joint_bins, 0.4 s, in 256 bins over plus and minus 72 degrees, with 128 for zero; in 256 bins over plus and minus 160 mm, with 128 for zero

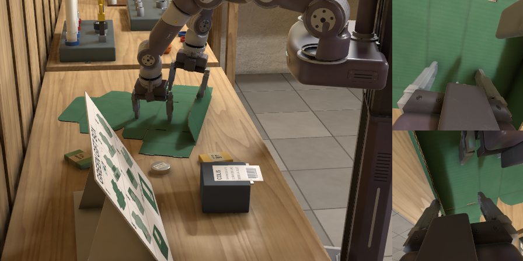R joints -20 51 9 104 -20 8 -51, 458 -52 877, 15 1 -99, 99 1 15, 94. L joints -11 70 15 60 25 35 -100, 546 35 818, 0 -25 -97, -100 1 0, 93. Torso joints 777. Base. Camera 158 1744 1568, 13 -90 -42, -99 -16 2

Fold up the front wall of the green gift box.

130 140 124 116 133 131 120 255 128 128 128 128 128 128 128 255 128 128 128 128
